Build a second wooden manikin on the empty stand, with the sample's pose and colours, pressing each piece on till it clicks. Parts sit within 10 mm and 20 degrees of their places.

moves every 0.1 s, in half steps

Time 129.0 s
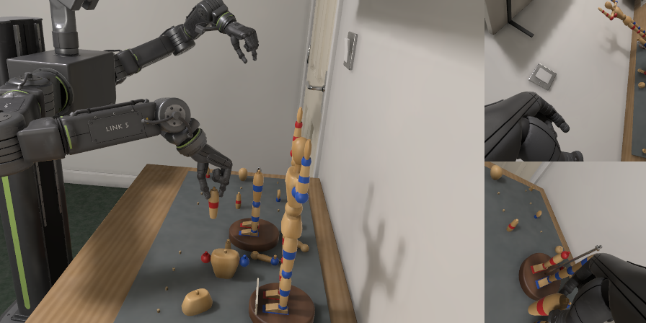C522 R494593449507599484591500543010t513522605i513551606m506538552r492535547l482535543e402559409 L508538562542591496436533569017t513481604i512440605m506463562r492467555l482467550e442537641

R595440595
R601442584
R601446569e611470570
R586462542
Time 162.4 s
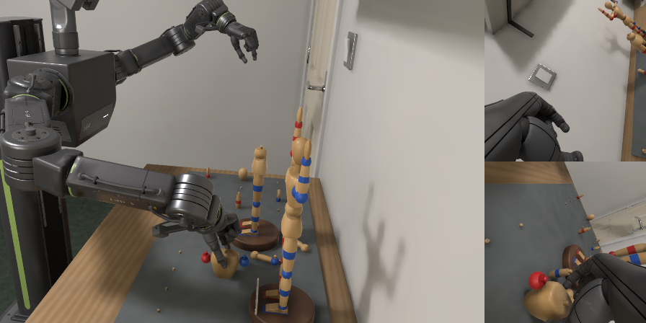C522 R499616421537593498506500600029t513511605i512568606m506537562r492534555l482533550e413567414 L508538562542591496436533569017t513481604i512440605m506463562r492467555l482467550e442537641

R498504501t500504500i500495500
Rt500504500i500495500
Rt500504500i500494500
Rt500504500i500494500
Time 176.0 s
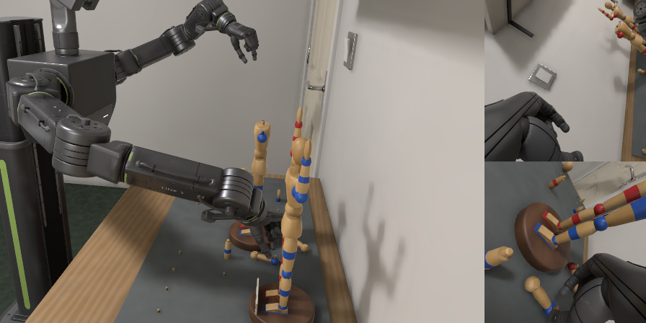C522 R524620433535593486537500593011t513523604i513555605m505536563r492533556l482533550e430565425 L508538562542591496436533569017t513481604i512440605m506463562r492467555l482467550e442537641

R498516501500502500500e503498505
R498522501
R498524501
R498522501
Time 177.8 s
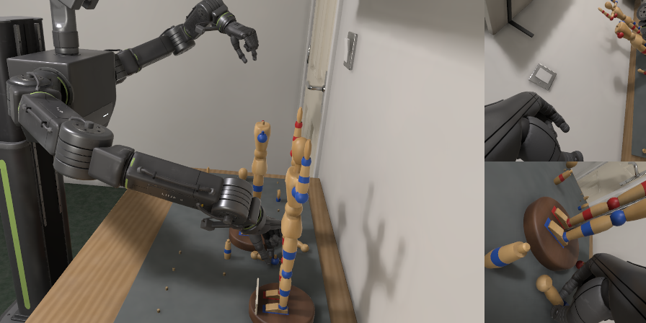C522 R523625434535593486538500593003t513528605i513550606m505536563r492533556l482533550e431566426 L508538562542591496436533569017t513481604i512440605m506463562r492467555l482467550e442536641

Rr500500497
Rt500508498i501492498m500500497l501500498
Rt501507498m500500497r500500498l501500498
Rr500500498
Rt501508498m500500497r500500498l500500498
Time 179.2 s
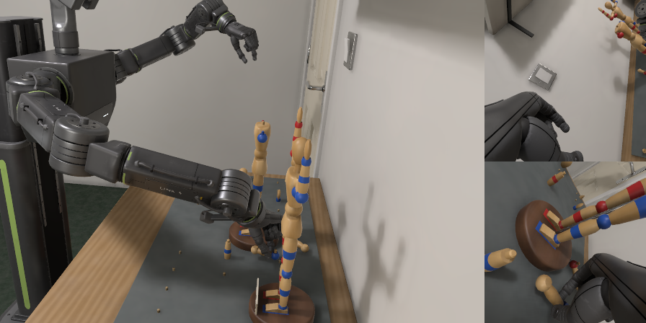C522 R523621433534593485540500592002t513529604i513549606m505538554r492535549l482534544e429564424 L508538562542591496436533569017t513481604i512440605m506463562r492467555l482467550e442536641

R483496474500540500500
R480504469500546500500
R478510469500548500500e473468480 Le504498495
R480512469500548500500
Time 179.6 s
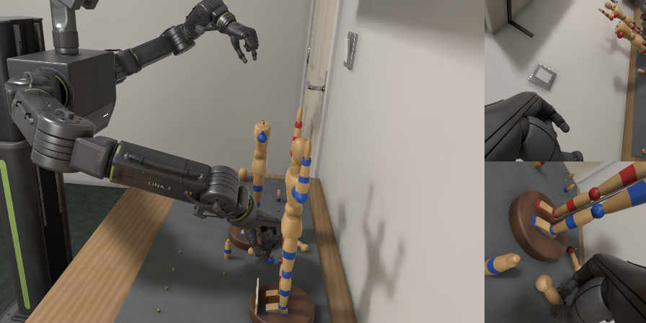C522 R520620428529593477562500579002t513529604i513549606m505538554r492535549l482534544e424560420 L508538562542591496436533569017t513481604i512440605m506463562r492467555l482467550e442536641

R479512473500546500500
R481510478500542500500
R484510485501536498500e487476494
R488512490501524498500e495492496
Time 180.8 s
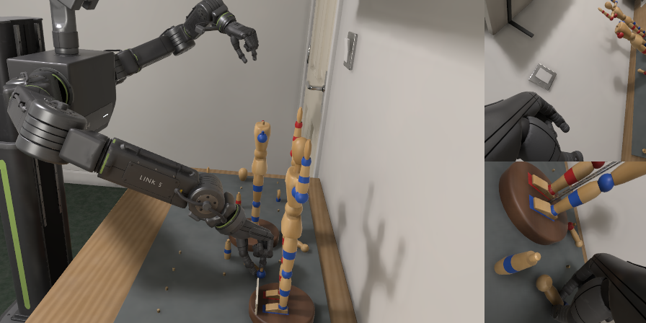C522 R517625423522593470582500558002t513529604i513549606m505538554r492535549l482534544e421556418 L508538562542591496436533569017t513481604i512440605m506463562r492467555l482467550e442536641

R498500501t500499500i500501500r500499500
Rt500499500i500502500r500499501
R498498499t500498500i500502500
R498494499t500498500i499502500
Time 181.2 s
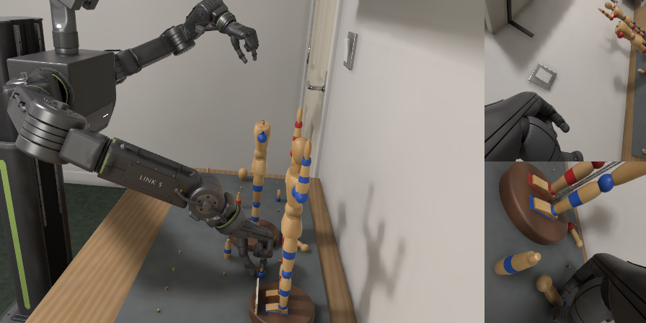C522 R517625423522593469582500558005t512527605i513551606m505538554r492534549l482534544e421556418 L508538562542591496436533569017t513481604i512440605m506463562r492467555l482467550e442536641

R498482499t500495500i499506500m500500501r500500501l500500501
R498470501t500495500i499507500m500498503r500500503l500499503
R498472501i500505500m500499503r500500503
Rm500498504r500500504l500500503
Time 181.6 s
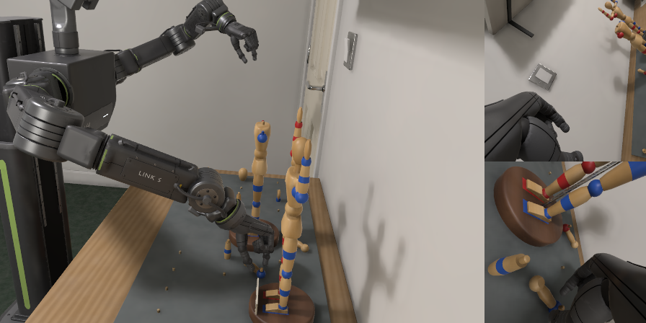C522 R517621423522593469582500558012t512522605i512557606m505536557r492534551l482533547e420554417 L508538562542591496436533569017t513481604i512440605m506463562r492467555l482467550e442536641

Rm500499503r500500504l500500502
Rm500499503r500500502
Rm500500502r500500502l500500501
Rm500500502
Rt500498500i500501500l501500501
R499496502t500496500i500503500m500501501
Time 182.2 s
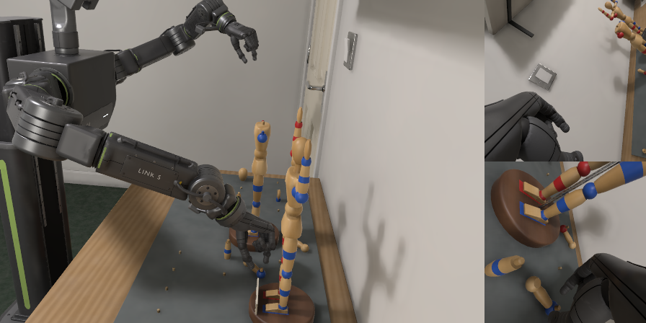C522 R517620423522593469582500558013t512521605i513558606m505535561r492534555l482533549e420554417 L508538562542591496436533569017t513481604i512440605m506463562r492467555l482467550e442536641

R498490501501500502500m500501501
R496488505507500506500
R491490508514500510500
R488494511523498515500
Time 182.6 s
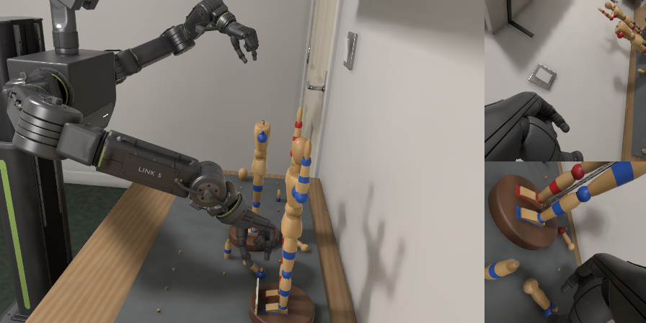C522 R517619423520594471582500558018t512518605i513561606m506536562r492534556l482533549e420554417 L508538562542591496436533569017t513481604i512440605m506463562r492467555l482467550e442536641

R486498513527498520500
R488500513533496524500
R489504516533496524500
R492506514531496522500
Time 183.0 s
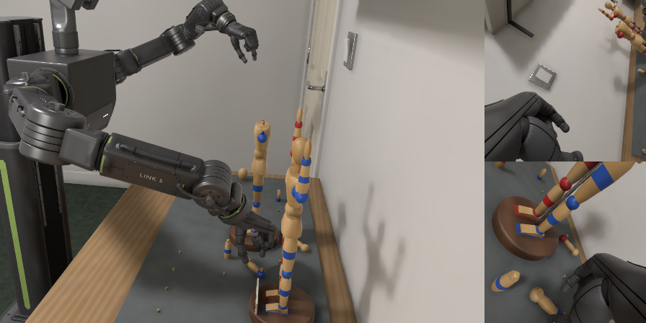C522 R514619426508599488581501559019t512517605i513561606m506536562r492534556l482533549e421557418 L508538562542591496436533569017t513481604i512440605m506463562r492467555l482467550e442536641

R495508511526498518500
R496506507518498511500
hold
hold
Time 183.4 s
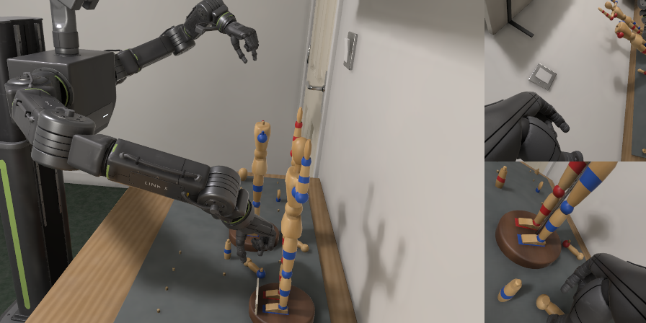C522 R514619427501600499580500560019t512517605i513561606m506536562r492534556l482533549e424560420 L508538562542591496436533569017t513481604i512440605m506463562r492467555l482467550e442536641

R498502501502500501500
hold
hold
R499514502t501504500i500495500
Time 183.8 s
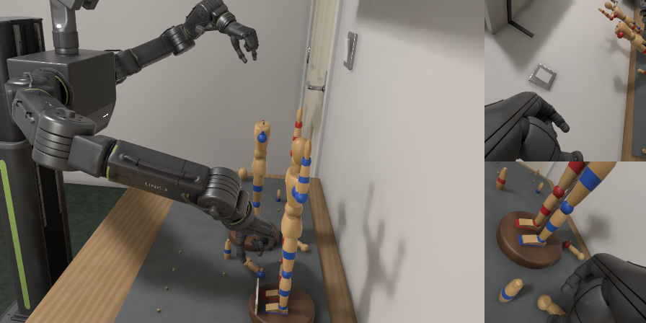C522 R513620428500600500580500560019t512517605i513561606m506536562r492534556l482533549e424560420 L508538562542591496436533569017t513481604i512440605m506463562r492467555l482467550e442536641

R498526501t501506500i500493500
R498532501t500506500
R498528501t500505500i500493500
R498518501t500504500i501493500
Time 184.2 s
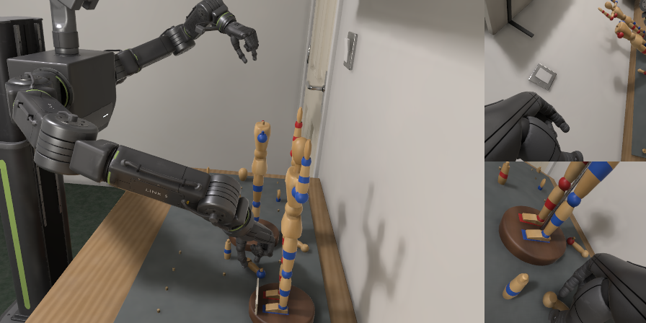C522 R513624428500600500580500560009t513523605i513554606m506536562r492534556l482533549e425562421 L508538562542591496436533569017t513481604i512440605m506463562r492467555l482467550e442536641

R498510501t500504500i501493500
Rt500505500i501493500
Rt499505500
Rt500504499i501494498r500500499
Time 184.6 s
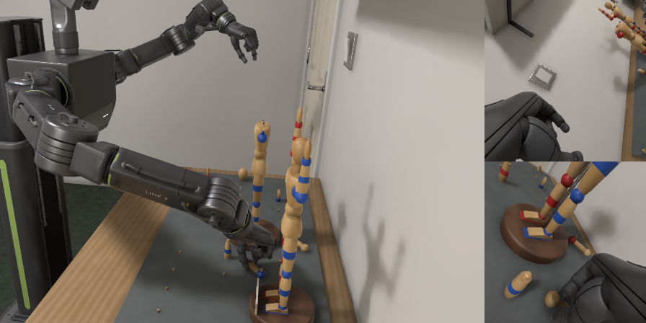C522 R513625428500600500580500560003t513527605i514549607m506536562r492534556l482533549e425563421 L508538562542591496436533569017t513481604i512440605m506463562r492467555l482467550e442536641

Rt501506497i501491496m500500498r500500497l500500498
Rm500500497
Rt501511497i501489497l500500498
Rm500500497r500500498l500500498
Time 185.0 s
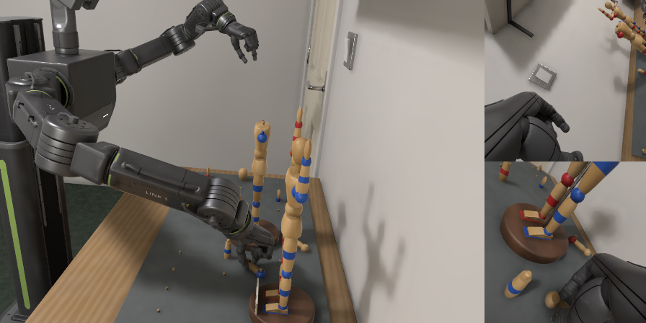C522 R513625428500600500580500560003t513526604i513547606m506536559r492534553l482533548e425563421 L508538562542591496436533569017t513481604i512440605m506463562r492467555l482467550e442536641

Rm500500497r500500498
Ri502489496r500500498l500500498
R499496502i502488496m500500498r500500498
R499490502m500500498r500500498l500501498
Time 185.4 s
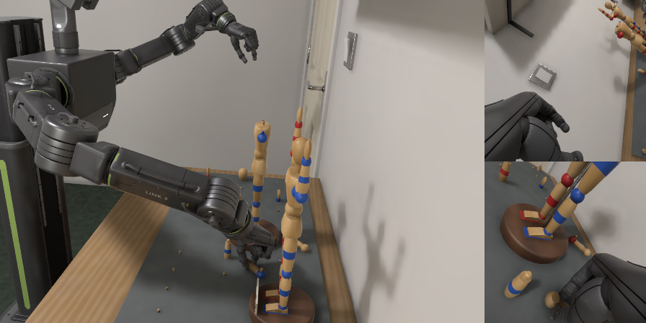C522 R513625428500600500580500560002t512527605i513547606m506536556r492534551l482533545e425563421 L508538562542591496436533569017t513481604i512440605m506463562r492467555l482467550e442536641

R498482501e506482500
R498472501
R499454502500508500500m500501499r499501499
R498432506500516500500
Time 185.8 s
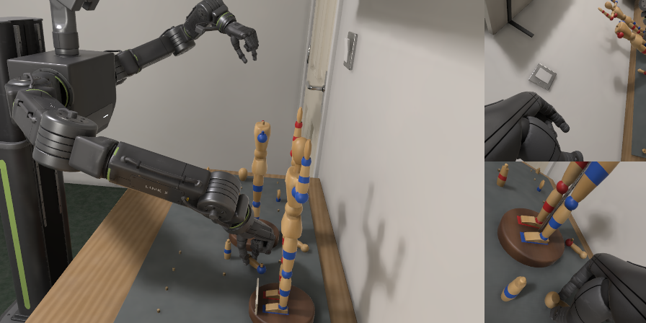C522 R513621428500600500580500559003t512527605i513547606m506537555r492534549l482534544e425560420 L508538562542591496436533569017t513481604i512440605m506463562r492467555l482467550e442537641

R500410513500526500500
R500390521500532500500
R502378528500538500500
R503370532500542500500e482414503
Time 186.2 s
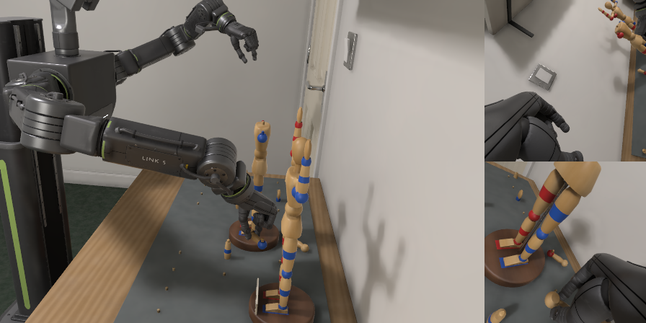C522 R514605430500600500589500546003t512527605i513547606m506537554r491535549l482534544e421551418 L508538562542591496436533569017t513481604i512440605m506463562r492467555l482467550e442537641

R502366530500544500500
R501364525500544500500
R499364518500540500500
R499362512500538500500
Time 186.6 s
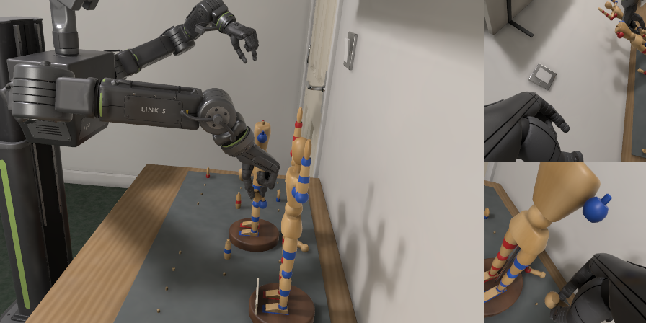C522 R515584434500600500597500524003t512527605i513547606m506537554r491535549l482534544e418538420 L508538562542591496436533569017t513481604i512440605m506463562r492467555l482467550e442537641

R496362507500536500500e497430526
R495364509500536500500
R498372522500534500500e508440536
R501386538500532500500e515448540
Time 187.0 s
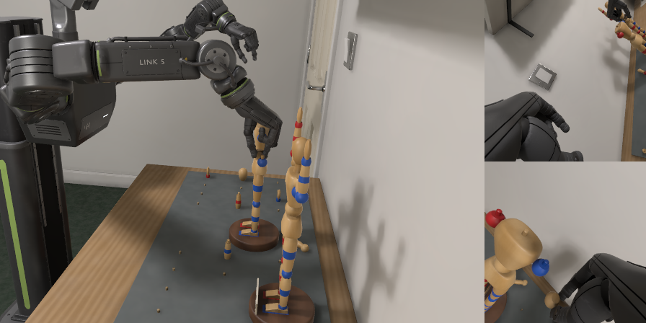C522 R514563436500600500600500505003t512527605i513547606m506537554r491535549l482534544e417528423 L508538562542591496436533569017t513481604i512440605m506463562r492467555l482467550e442536641

R504424551500526500500
R505460554
R505486541
R502498523500504500500
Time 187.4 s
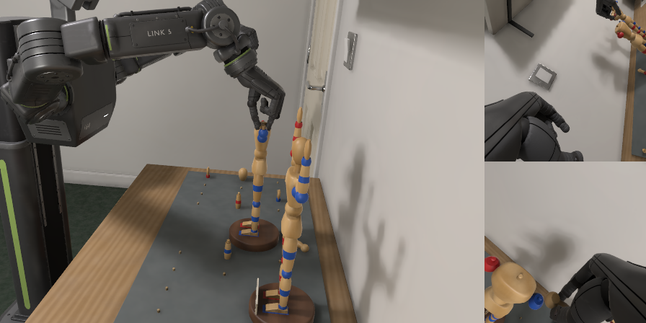C522 R516553443500600500600500494003t512527605i513547606m506537554r491535549l482534544e420523428 L508538562542591496436533569017t513481604i512440605m506463562r492467555l482467550e442537641

hold
hold
hold
hold
R498504501499502504500
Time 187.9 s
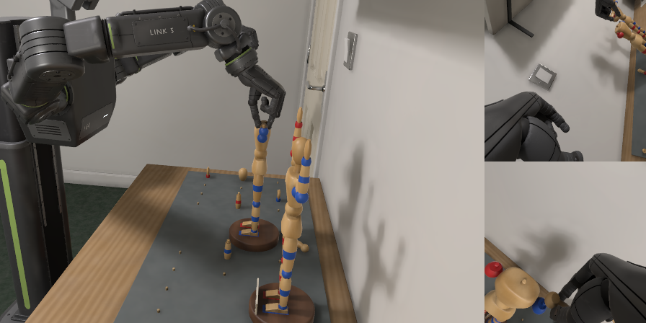C522 R516553444500600500600500493003t512527605i513547606m506537554r491535549l482534544e420523428 L508538562542591496436533569017t513481604i512440605m506463562r492467555l482467550e442537641

R498508501500506508500
R498510501
R498510501
R498510501499502502500
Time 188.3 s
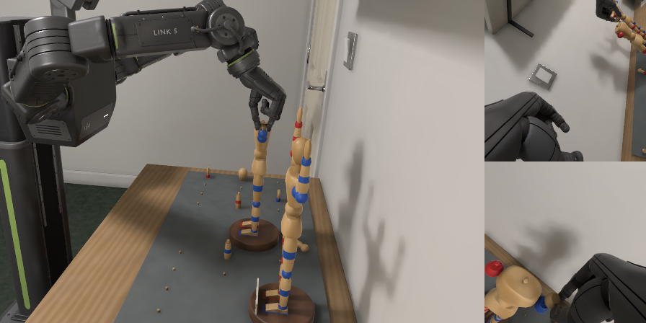C522 R516554445496600500599504490003t512527605i513547606m506537554r491535549l482534544e421522430 L508538562542591496436533569017t513481604i512440605m506463562r492467555l482467550e442537641

R498510501
R498512501
R498512501
hold
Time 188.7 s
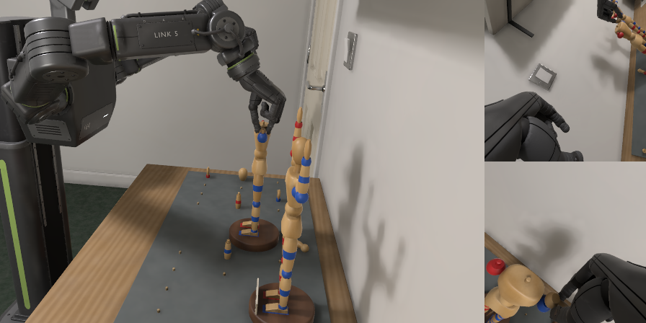C522 R516556445496600500599504490003t512527605i513547606m506537554r491535549l482534544e421523429 L508538562542591496436533569017t513481604i512440605m506463562r492467555l482467550e442537641

R498506499
Rt503511497i502489496r500501499
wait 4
R496504499
hold
hold
hold
Rt501505499i501495499
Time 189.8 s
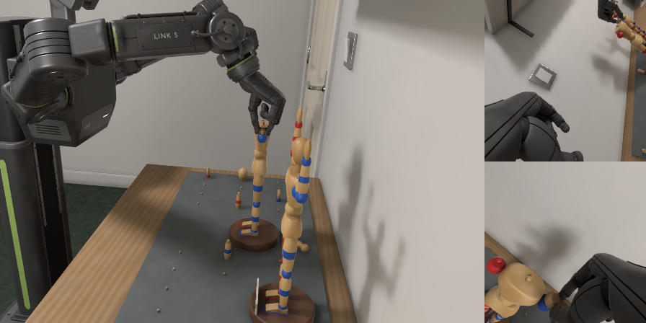C522 R516556444496600500599504490003t513526605i514547606m506537554r491536548l482534544e421523429 L508538562542591496436533569017t513481604i512440605m506463562r492467555l482467550e442537641

R496502501t499500500i500499500
Rt500499500i500501500
R494500500t500498500i500501500
Rt501498500i500502500
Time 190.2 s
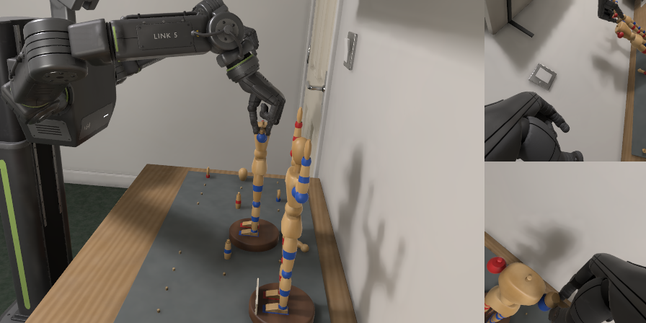C522 R515556445496600500599504490006t513524605i514547606m506537554r491536548l482534544e421523429 L508538562542591496436533569017t513481604i512440605m506463562r492467555l482467550e442537641

R494496500t500497500i499504500
R496488501t499492500i498515499m500499503r500499502l500499502
R493480502501498498500t499489499i498522497m500500505r500498503l501498503
R476476512499486496500t499494499i499514496m500500505r500497503l500499504
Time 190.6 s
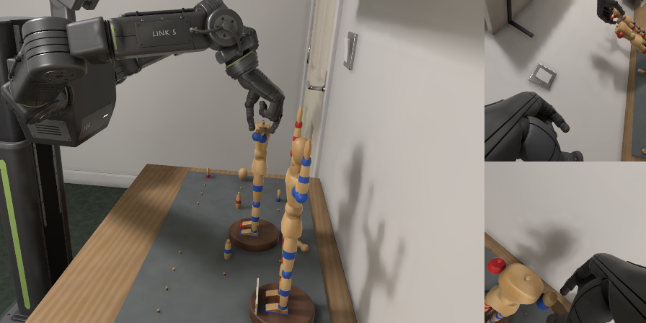C522 R515554445496600500599504491021t513516605i512562605m506537558r491534550l482533546e421523429 L508538562542591496436533569017t513481604i512440605m506463562r492467555l482467550e442537641

R459478519500476492500t500499500i500504499r500499504
R460486517500478492500t500503500i500497501m500500503l500500502
R472492511m500500503r500501503
Rr500500502l500500501
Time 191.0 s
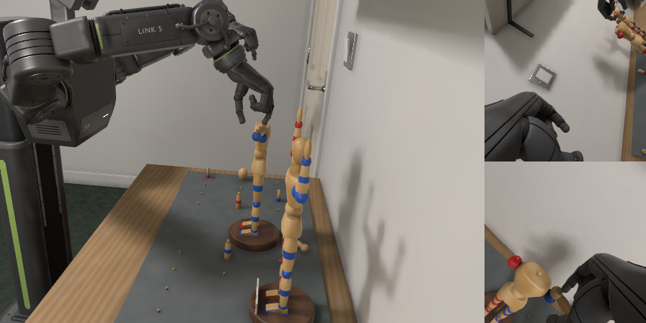C522 R510552447501600500600499501020t513517605i512562605m506537561r492534554l482533549e416523425 L508537562542591496436533569017t513481604i512440605m506463562r492467555l482467550e442537641

Rl500500501
Rr500500501
Rl501500501
hold
R496498499
R498492499
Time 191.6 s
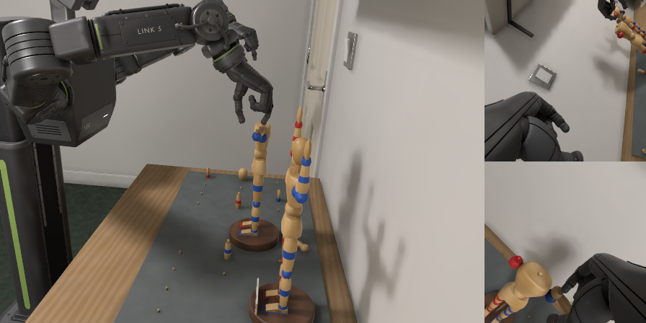C522 R510552447500600500600500501019t513518605i512561605m506537562r492534555l482533550e415523425 L508538562542591496436533569017t513481604i512440605m506463562r492467555l482467550e442537641

R501482496504506501500
R505474491508514500500e508484515
R509480490513522500500e506486514
R509492490516530496500e505490510
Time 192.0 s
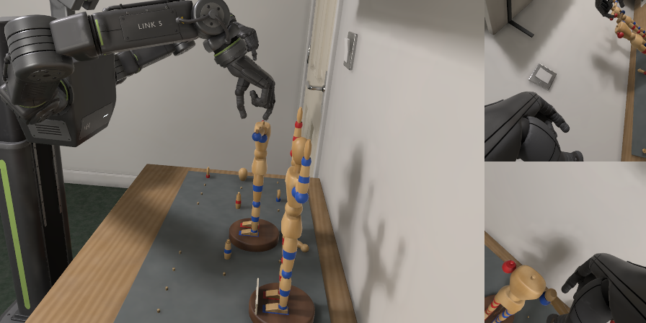C522 R510549446500600503600500496019t513518605i512561605m506537562r492534555l482533550e416522426 L508538562542591496436533569017t513481604i512440605m506463562r492467555l482467550e442536641

R511504491518534495500e505496506
R514512489518536495500
R513516491516532494500
R512518495514528496500
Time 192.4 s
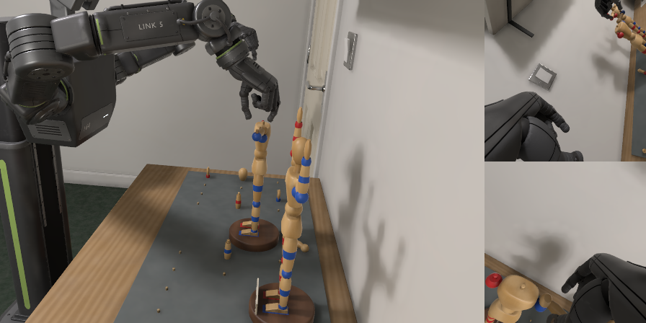C522 R513550445504599513597499477019t513518605i512561605m506537562r492534555l482533550e416522426 L508538562542591496436533569017t513481604i512440605m506463562r492467555l482467550e442537641

R509514498509518496500
R504510499
hold
hold
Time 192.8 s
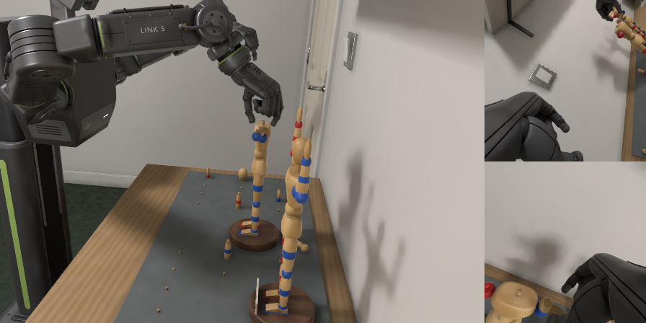C522 R514551445506598516595499470019t513518605i512561605m506537562r492534555l482533550e417522426 L508538562542591496436533569017t513481604i512440605m506463562r492467555l482467550e442537641

hold
R498514501t500503500i500497500
R498528501t500505500i500495500
R498532501502502501500i500494500
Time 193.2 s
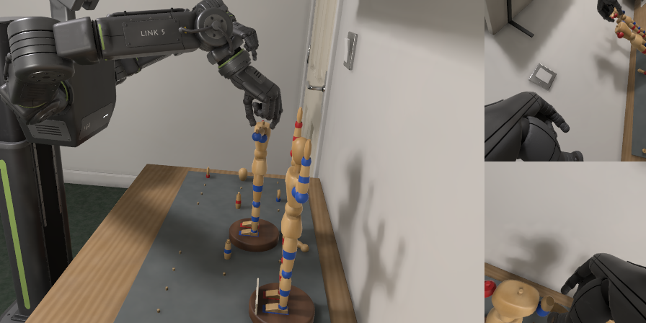C522 R515553445506598516595499470014t513521605i512558605m506537562r492534555l482533550e416523426 L508538562542591496436533569017t513481604i512440605m506463562r492467555l482467550e442537641

R498528499t500505500i501494500
R496518501t500504500i501494500
R496510501500500500500t500504500i501494500
Rt500504500i500495500
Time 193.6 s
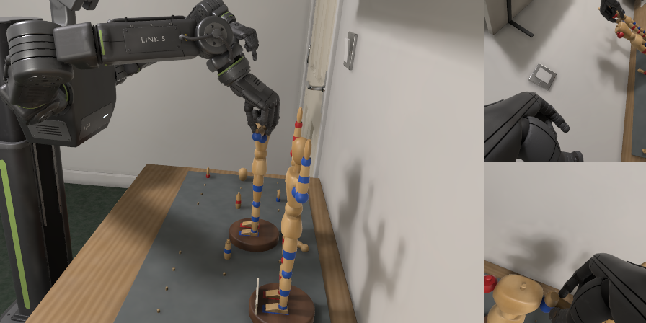C522 R514556445506598517595500469006t513525605i513551606m506537562r492534555l482533550e416524425 L508538562542591496436533569017t513481604i512440605m506463562r492467555l482467550e442537641

Rt500504500i500495500
Rt500505500i501494500
Rt500502499i501497499
Rt500506498i501493497m500500499r500500499l500500499
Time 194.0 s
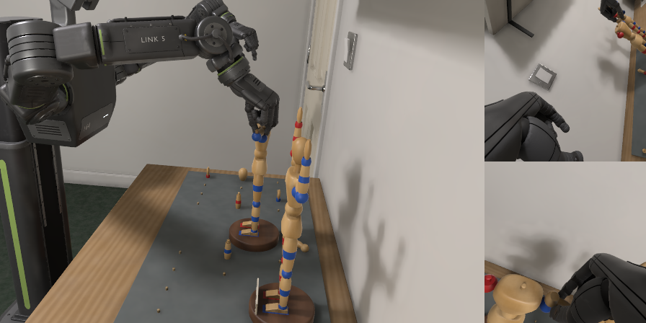C522 R514556445506598517595499469004t513527605i514549606m506537562r492534555l482533550e416524425 L508538562542591496436533569017t513481604i512440605m506463562r492467555l482467550e442537641

Rt500507498i501493497m500500497r500500497l500500498
Rt500508498i501492498
Ri501492498m500500497l501500498
Rt501508498m500500497r500500498l501500498
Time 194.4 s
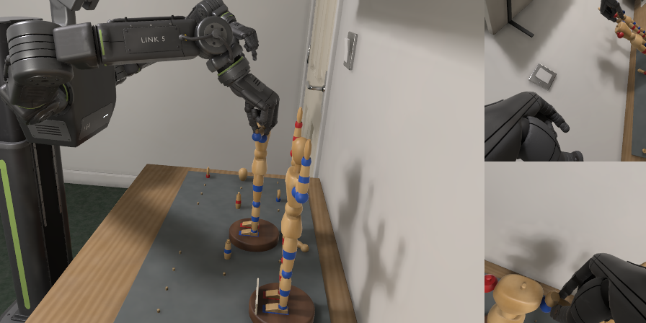C522 R514556445506598517595499469003t513528604i513549606m506537559r492533553l482533548e416524425 L508538562542591496436533569017t513481604i512440605m506463562r492467555l482467550e442537641

Rr500500498
R498498499m500500497r500500498l500500498
R498494499i502491497r500500498
R498486501m500500498r500501498l500501498
R498480501
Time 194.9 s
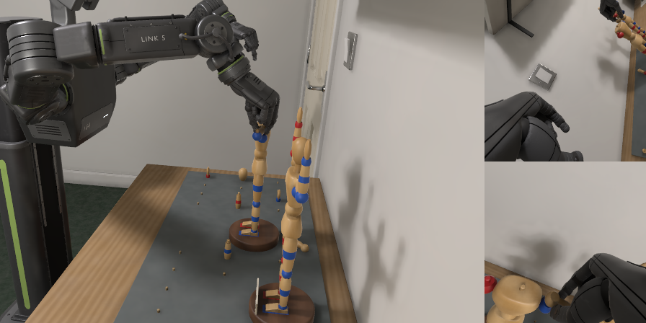C522 R514556444506598517595499469003t513528605i514548606m506537556r492533550l482533545e416524425 L508538562542591496436533569017t513481604i512440605m506463562r492467555l482467550e442537641

R498472501500496500500
R498466501500488500500
R498470499500478500500
R502482501500470500500m500500499r500501499l500501499e512502508
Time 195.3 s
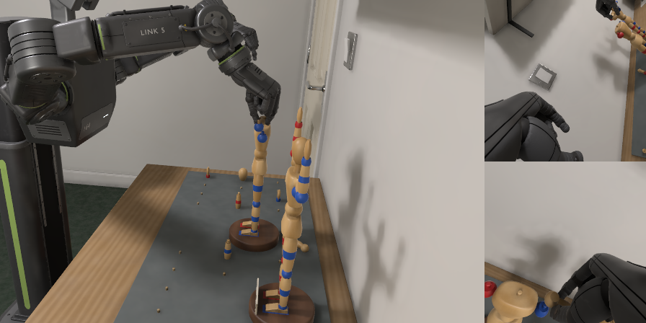C522 R514551445505598517597500474003t513528605i514548606m506537555r492534549l482534544e417523426 L508538562542591496436533569017t513481604i512440605m506463562r492467555l482467550e442537641

R503502497499468502500
R505520497500470500500
R503528497498476499500
R501524498
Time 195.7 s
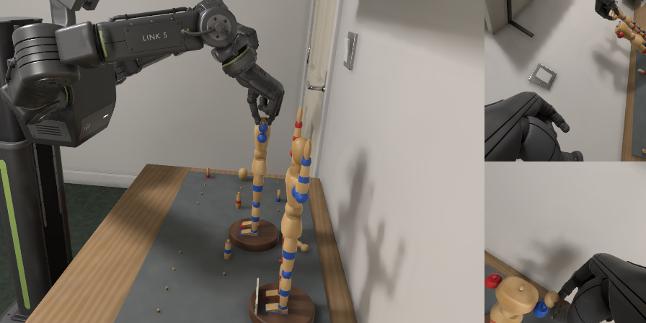C522 R515552444502598518599500490003t513528605i514548606m506537554r492535548l482535544e418525426 L508538562542591496436533569017t513481604i512440605m506463562r492467555l482467550e442537641

hold
R496506501500498500500
hold
hold
R498500501
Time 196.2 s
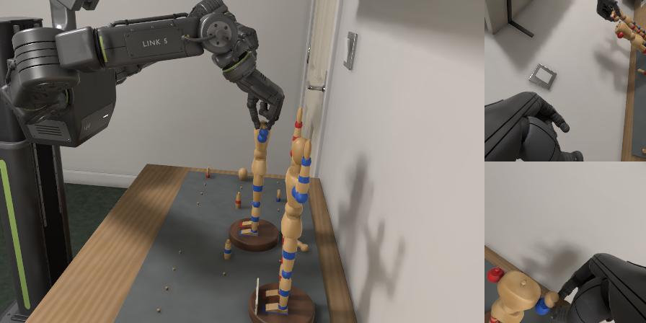C522 R515554444501599517600500493003t513528605i514548606m506537554r492535548l482535544e419526425 L508538562542591496436533569017t513481604i512440605m506463562r492467555l482467550e442537641

hold
Rt502509497i500492497
R498498501
hold
hold
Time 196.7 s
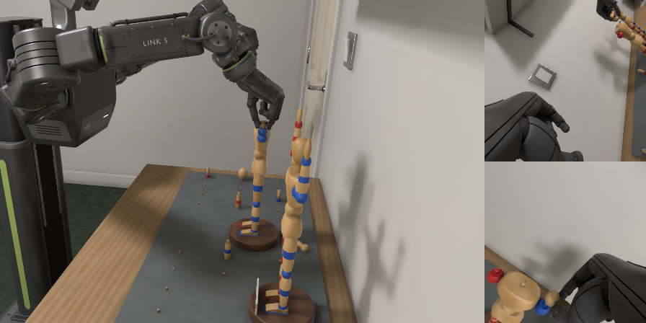C522 R515553444501598517600500493003t514528604i513548606m506537554r492535548l482535544e419526425 L508538562542591496436533569017t513481604i512440605m506463562r492467555l482467550e442537641

hold
hold
R498504501497498503500
R497506503496494505500
R499508504
